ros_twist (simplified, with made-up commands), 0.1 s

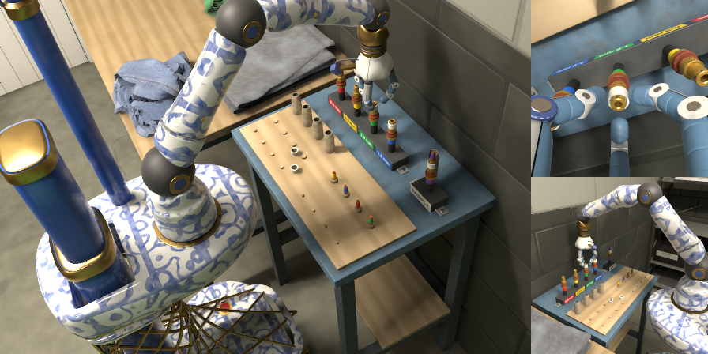R 597 53 130, 0 0 -100, 77 64 0, 29, tips 0 -22 146, 19 11 146, -20 11 146. Base. Camera 1 -877 1101, 19 65 -74, 89 -43 -14

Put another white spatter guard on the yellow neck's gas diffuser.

twist: {linear: {x: -0.145, y: 0.008, z: 0.049}, angular: {x: 0.00, y: -0.01, z: -0.13}}
gripper: {position: 0.030}
thumb: {thumb_x: 0.000, thumb_y: -0.009, thumb_z: 0.010}
index: {index_x: 0.000, index_y: 0.000, index_z: 0.000}
middle: {middle_x: 0.000, middle_y: 0.000, middle_z: 0.000}
cmd_vel: {linear: {x: 0.000, y: 0.000}, angular: {z: 0.00}}
